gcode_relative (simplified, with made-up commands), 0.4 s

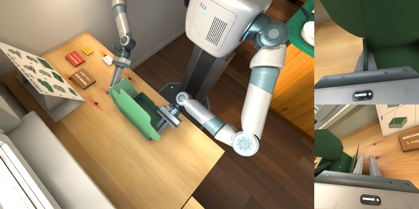R 518 -260 64, 79 34 -51, -1 -82 -57, 20. L 564 104 25, 80 -3 -60, -3 -100 0, 9. Base. Camera 832 271 983, -39 -26 -88, -68 73 9

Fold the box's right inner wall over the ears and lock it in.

T1 G91 G1 X5.5 Y36.7 Z24.2 A1.6 B-2.0 C-1.9 S47.2
T2 G91 G1 X0.0 Y0.0 Z-0.3 A0.0 B0.0 C0.0 S7.8
